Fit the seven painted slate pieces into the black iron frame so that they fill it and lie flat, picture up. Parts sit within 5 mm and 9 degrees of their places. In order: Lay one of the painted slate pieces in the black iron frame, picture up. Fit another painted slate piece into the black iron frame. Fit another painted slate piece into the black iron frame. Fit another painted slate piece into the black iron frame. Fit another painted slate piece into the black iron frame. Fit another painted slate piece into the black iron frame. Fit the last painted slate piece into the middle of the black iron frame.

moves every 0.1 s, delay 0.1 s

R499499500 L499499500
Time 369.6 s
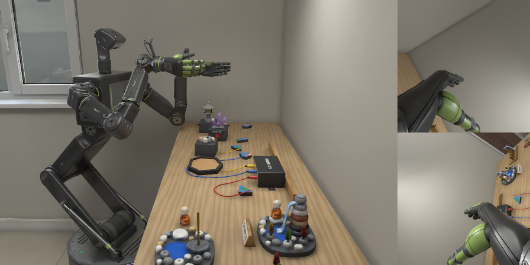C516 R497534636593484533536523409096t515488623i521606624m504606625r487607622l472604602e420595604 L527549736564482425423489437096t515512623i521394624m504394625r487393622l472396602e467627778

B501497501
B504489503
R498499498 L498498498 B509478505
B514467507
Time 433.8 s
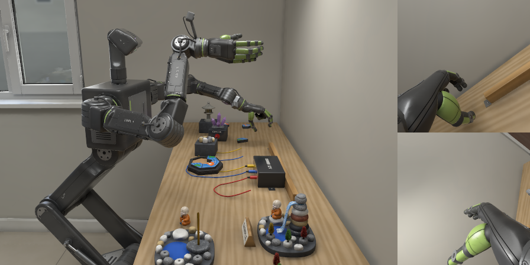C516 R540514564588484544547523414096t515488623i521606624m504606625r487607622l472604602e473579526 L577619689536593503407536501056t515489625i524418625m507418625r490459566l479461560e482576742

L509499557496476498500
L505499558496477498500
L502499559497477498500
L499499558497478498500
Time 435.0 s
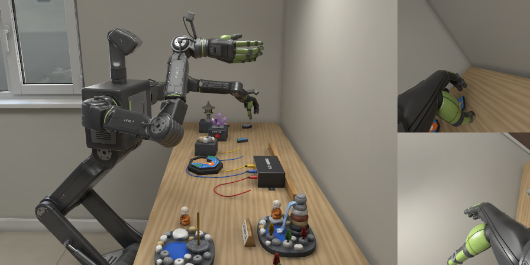C516 R540514564588484544547523414096t515488623i521606624m504606625r487607622l472604602e473579526 L575622766520597513451521416056t515489625i524418625m507418625r490459566l479461560e476577746

Re501500501 L486517543491485512500e526497484
L489523529494490509500
L493526515498495504500
L495520505500498502500
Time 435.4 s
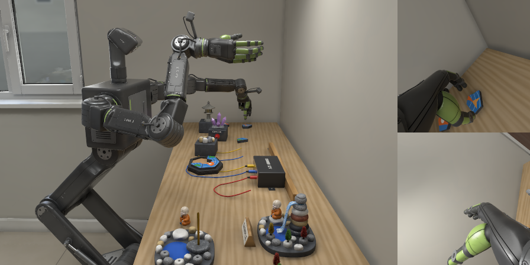C516 R541514564588484544547523414096t515488623i521606624m504606625r487607622l472604602e473579526 L569630784502600502468503405056t515489625i524418625m507418625r490459566l479461560e485577740

L498506501
hold
hold
hold
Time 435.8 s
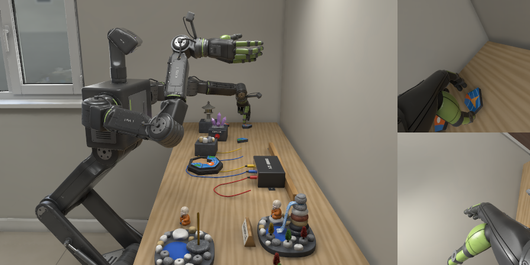C516 R540514564588484544547523414096t515488623i521606624m504606625r487607622l472604602e473579526 L568635785500600502469502405056t515489625i524418625m507418625r490459566l479461560e486578739

hold
L499498499
L499497498
hold
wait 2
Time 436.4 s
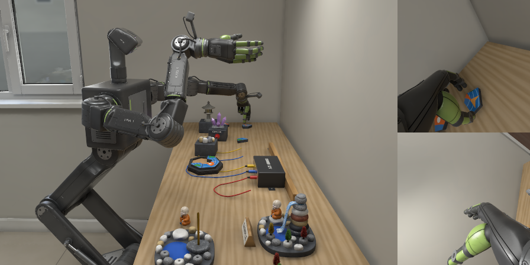C516 R540514564588484544547523414096t515488623i521606624m504606625r487607622l472604602e473579526 L568635785500600502469502405056t515489625i524418625m507418625r490459566l479461560e486578739

L501507500
L503515500
L502516499
L500513499t500495500i500505500m500505500
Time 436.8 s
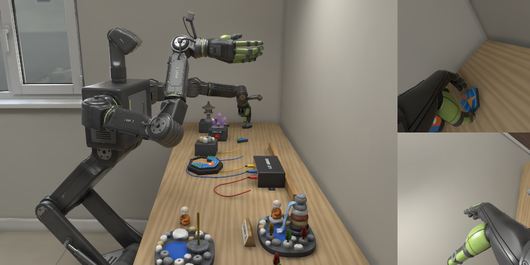C516 R540514564588484544547523414096t515488623i521606624m504606625r487607622l472604602e473579526 L570639785500600502469502405056t515489625i524418625m507418625r490459566l479461560e488580738

L498507499
L498502499t500495500i500505500m500505500
Lt500501500i500505500m499500500
L499499499t500501500i500505500
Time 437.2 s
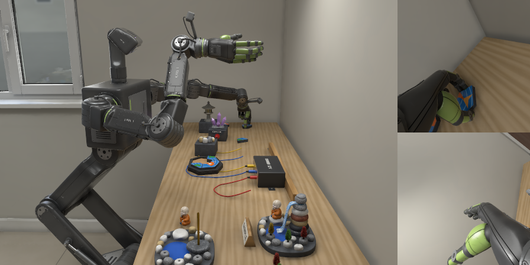C516 R540514564588484544547523414096t515488623i521606624m504606625r487607622l472604602e473579526 L570643785500600502469502405048t515485625i524423625m507422626r490459566l479461560e489581737

Lt500498500i499500500m500502500
Lt501492499i499500500m500504499r500500498l500500498
Lt501490499m500504499r500500497
Li500503500m500504499r500500497l501500497
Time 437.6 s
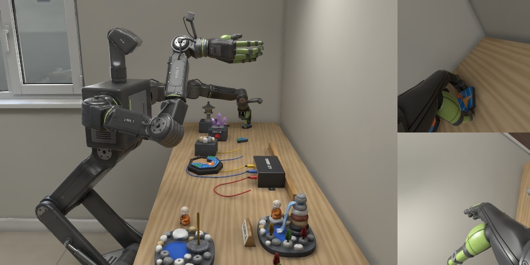C516 R541514564588484544547523414096t515488623i521606624m504606625r487607622l472604602e473579526 L570643785500600502469502405046t515485624i523424625m506423625r490459565l479461559e489581737

Lt500493499i500504499m500505499r500500497
Lr500500497l501500498
Lr500500497l500500498
Li500503500r500500497l500500498
L498497499
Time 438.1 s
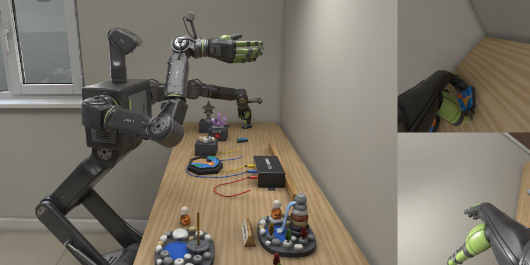C516 R540514564588484544547523414096t515488623i521606624m504606625r487607622l472604602e473579526 L570643785500600502469502405046t515485624i523425625m506423625r490460561l479461555e489581737

Lr500499498l500499498
hold
hold
R498497499 L499496499r500499499l500499499
R498491499e501492501 L499491499e501492499
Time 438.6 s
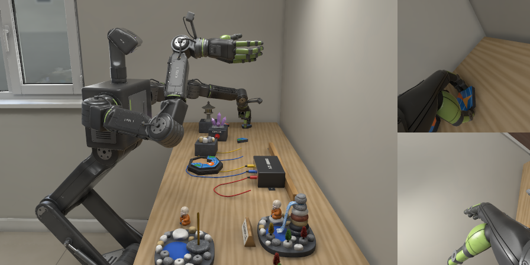C516 R540514564588484544547523414096t515488623i521606624m504606625r487607622l472604602e473579526 L569643785500600502469502405046t515485624i524424625m506423625r490459559l479460553e489581737

R498483499e501484501 L498483499e501484500
R498476499e502478502 L498474499e500481500
R498474499e502476502 L498472499e500479500
R499479499e501480501 L498478500e501481499
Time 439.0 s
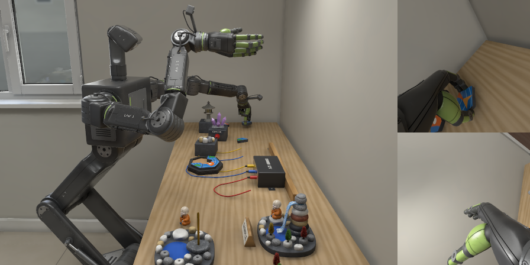C516 R540507564588484544547523414096t515488623i521606624m504606625r487607622l472604602e473573526 L570636785500600502469502405046t515485624i524424625m506423625r490458558l478459552e489576737

R499485499e500485500 L499484499e502484498
R498484499e500485501 L499483499e502484498
R498479499e501481501 L499478499e501481498
R498477499e501478501 L498476499e501479499
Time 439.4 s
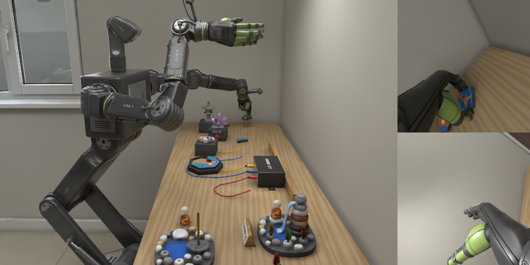C516 R541499564588484544547523414096t515488623i521606624m504606625r487607622l472604602e473565526 L570629785500600502469502405046t515485624i524424625m506423625r490458558l478459552e489568737

R498479499e500479501 L498478499e502481499
R498483499e500483501 L498481499e502484499
R498488499e500488500 L498487499e503486498
Re499494499
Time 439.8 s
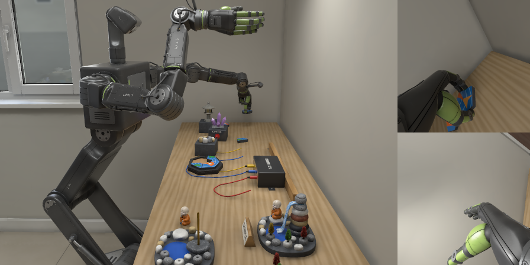C516 R541491564588484544547523414096t515488623i521606624m504606625r487607622l472604602e473557526 L570620785500600502469502405046t515485624i524424625m506423625r490458558l478459552e489559738

hold
hold
hold
hold
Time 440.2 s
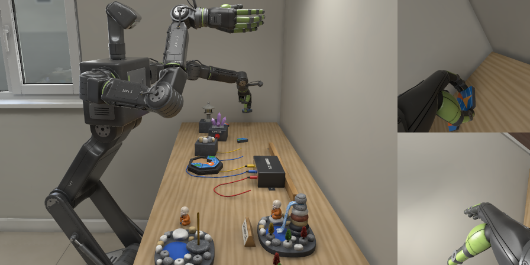C516 R541490564588484544547523414096t515488623i521606624m504606625r487607622l472604602e473555525 L569619785500600502469502405046t515485624i524424625m506423625r490458558l478459552e489557737

L502489489502505496500
L506483476506510492500
L508484462509517489500
L510490450511522488500
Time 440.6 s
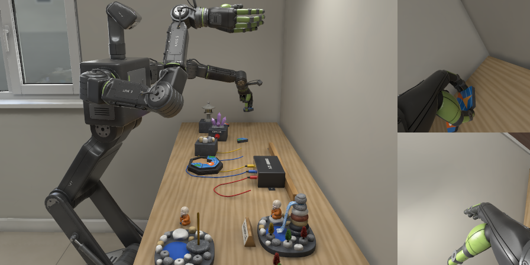C516 R541490564588484544547523414096t515488623i521606624m504606625r487607622l472604602e473555525 L571616781506600506463508407046t515485624i524424625m506423625r490458558l478459552e484555741

L510495443510525489500
L510497441509527491500
L509497442508527494500
L507498443508527497500
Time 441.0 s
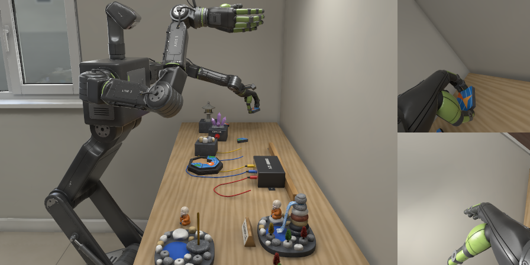C516 R540490564588484544547523414096t515488623i521606624m504606625r487607622l472604602e473555525 L577613759526595516436529429046t515485624i524425625m506423625r490458558l478459552e475555747

L505498443507528499500
L502498443507529501500
L498497444507529502500
L496497444506529503500
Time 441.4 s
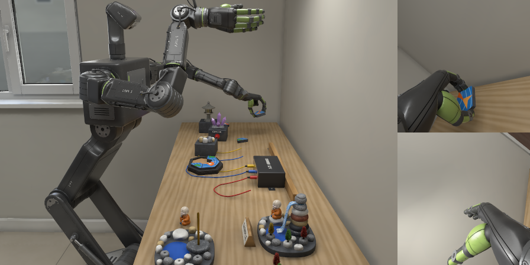C516 R541490564588484544547523414096t515488623i521606624m504606625r487607622l472604602e473555525 L580613734534593514414537464046t515485624i524425625m506423625r490458558l478459552e474555747

L493498445506529503500
L489498446507530503500
L485498448507531503500
L483497449507531503500
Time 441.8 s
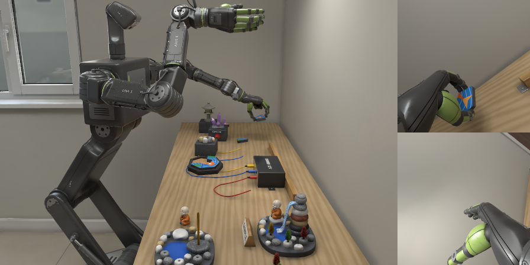C516 R541490564588484544547523414096t515488623i521606624m504606625r487607622l472604602e473555526 L577613710535593509407535508046t515485624i524425625m506423625r490458558l478459552e474555747

L479498450507530502500
L475498451507530502500e506496498
L472499454507530502500e506495498
L469498455507531502500e506496498
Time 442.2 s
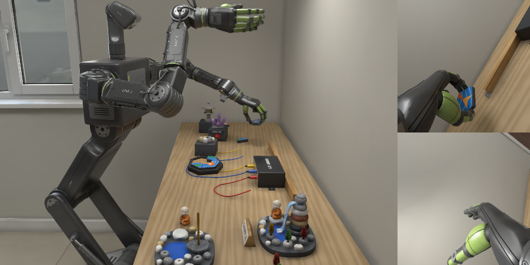C516 R541490564588484544547523414096t515488623i521606624m504606625r487607622l472604602e473555526 L568612688534594503419528552046t515485624i524425625m506423625r490458558l478459552e475554746

Re501501501 L465499458507531502500e506497497
L463499459507530502500
L460500461507530502500
L457500462506530502500
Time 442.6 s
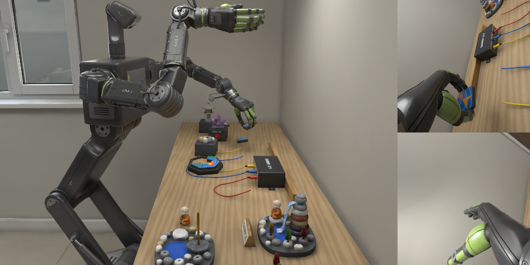C516 R541490564588484544547523414096t515488623i521606624m504606625r487607622l472604602e473555526 L554612670532595498450519585046t515485624i524425625m506423625r490458558l478459552e478553745

L455500465506529503500
L453501467506529504500
Re500500499 L452503469505528506500e517497489
L451505470505527508500e520497486
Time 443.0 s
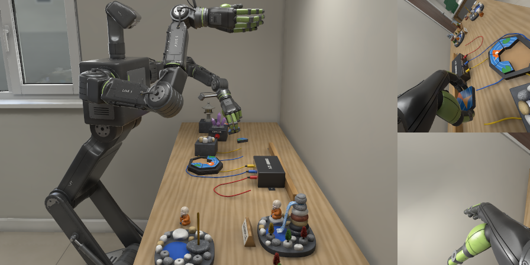C516 R541490564588484544547523414096t515488623i521606624m504606625r487607622l472604602e473555526 L535613655527596494491509599046t515485624i524425625m506423625r490458558l478459552e482553742

L451507472505526510500e523499482
L451511475505526511500e527502479
L455520478505523512500e529504474
L461530482505519511500
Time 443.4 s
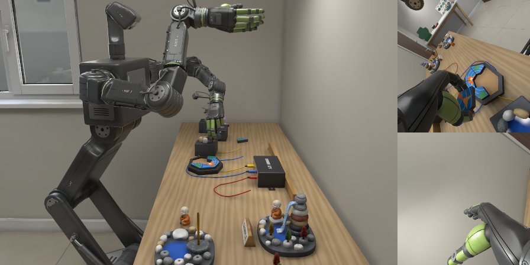C516 R540490564588484544547523414096t515488623i521606624m504606625r487607622l472604602e473555526 L514617643511599494530503595046t515485624i524425625m506423625r490458558l478459552e491552735

L475535489504512507500
L488533495502505503500
L496520499500501501500
L498506500
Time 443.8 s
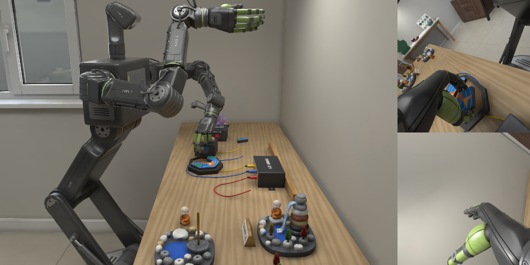C516 R541490564588484544547523414096t515488623i521606624m504606625r487607622l472604602e473555526 L502631638499600499547501588046t515485624i524425625m506423625r490458558l478459552e500557726

L499499500
hold
hold
hold
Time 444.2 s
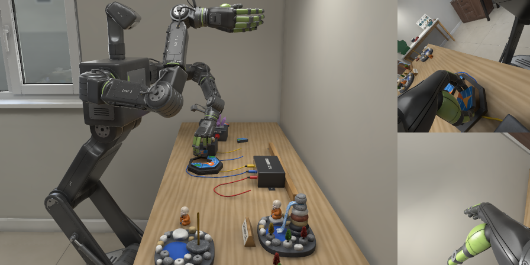C516 R540490564588484544547523414096t515488623i521606624m504606625r487607622l472604602e473555526 L502633638499600498547502588046t515485624i524425625m506423625r490458558l478459552e500558726

L500499500
L501499500
hold
hold
hold
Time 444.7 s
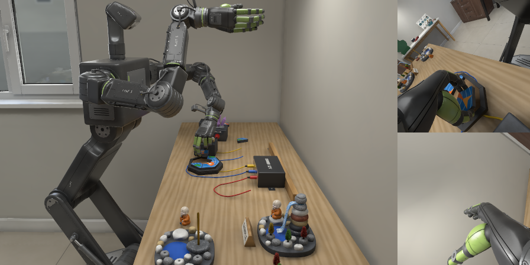C516 R541490564588484544547523414096t515488623i521606624m504606625r487607622l472604602e473555526 L502633638499600498547502588046t515485624i524425625m506423625r490458558l478459552e500558726

L497499499
L496500499
L496502499
L497503500
L499504500
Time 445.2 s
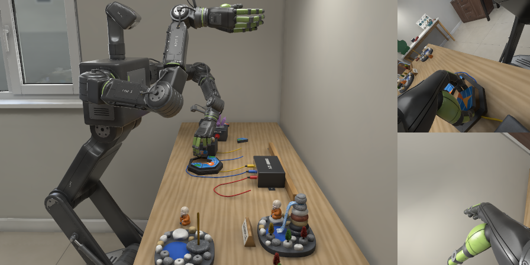C516 R540490564588484544547523414096t515488623i521606624m504606625r487607622l472604602e473555526 L501634638499600498547502588046t515485624i524425625m506423625r490458558l478459552e500559725

L499504500
L499504499
L499504499
L499504499
